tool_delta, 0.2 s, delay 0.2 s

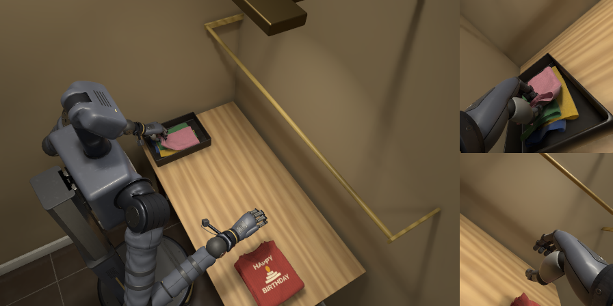R 148 1227 575, 49 77 41, 58 -64 50, 45, tips 15 17 125, 21 76 125, 4 77 125, -13 78 122, -28 80 109. L -289 1380 1085, 20 97 11, -84 23 -48, 1, tips 16 -41 122, 21 -57 125, 4 -58 124, -13 -54 121, -28 -56 109. Base. Camera 2248, 3 81 59, 100 -4 0

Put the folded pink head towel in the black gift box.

R500500500500500500501t500500500i500499500m500500500r500500500l500499500 L500499498497500500520t499514502i500492500m500492501r500489500l500488500 B500500500
